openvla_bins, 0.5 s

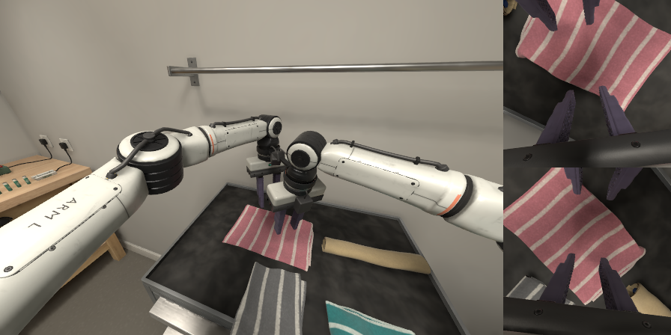R 99 169 482, -2 78 63, 95 -17 25, 40. L 58 118 581, 5 90 44, -96 17 -24, 40. Base. Head 15 28. Camera 1400, 0 -88 -47

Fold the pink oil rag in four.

104 140 121 127 187 163 81 137 139 123 132 184 163 80 128 128 128 128 128
